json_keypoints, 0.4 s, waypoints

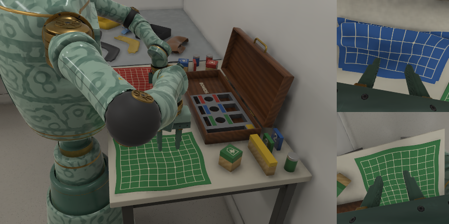R 285 -290 952, -1 0 -100, -100 9 1, 41. L 353 117 861, 0 0 -100, -19 -98 0, 50. Base. Camera 103 -958 1537, 21 80 -56, 97 -25 1
{"right": {"points": [285.7, -290.0, 1072.1, 315.3, -292.2, 952.0, 254.8, -287.0, 952.3]}, "left": {"points": [352.8, 116.6, 981.1, 346.9, 82.5, 861.0, 359.9, 151.0, 861.2]}, "base": [0.0, 0.0, 0.000]}

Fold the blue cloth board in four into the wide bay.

{"right": {"points": [279.9, -298.6, 1073.8, 309.7, -300.8, 953.6, 249.2, -295.6, 953.9]}, "left": {"points": [348.5, 111.0, 977.7, 344.9, 76.6, 857.7, 353.1, 145.8, 857.8]}}
